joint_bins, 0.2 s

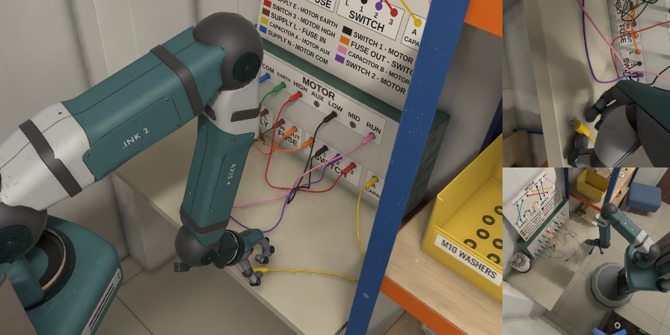R joints 37 68 129 -63 -44, 375 -253 799, -3 -50 -87, 100 -6 0, 12, tips 17 27 106, 17 66 107, 6 44 74. Torso joints 760. Base. Camera -258 -393 1717, 69 19 -70, 27 -96 1

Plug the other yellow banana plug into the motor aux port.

127 127 130 127 129 36 128 128 128 128 128 128 128 128 128 128 128 128 128
